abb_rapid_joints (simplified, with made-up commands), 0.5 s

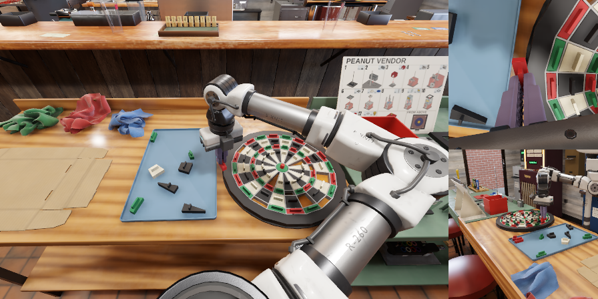R joints 69 102 -82 117 -76 91 33, 660 -62 88, 1 1 -100, 29 -96 0, 4. Torso joints 591. Base. Camera 251 -12 526, 71 -10 -69, -14 -99 0
MoveAbsJ [68.8,102.0,-81.6,117.3,-75.7,91.3,33.0], v10, fine, tool0;
g_MoveTo 3.7;
Set_torso [590.6];
Set_base [0.0,0.0,0.0];

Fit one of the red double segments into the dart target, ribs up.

MoveAbsJ [91.9,96.1,-77.3,132.3,-76.8,94.9,-1.0], v300, fine, tool0;
g_MoveTo 0.0;
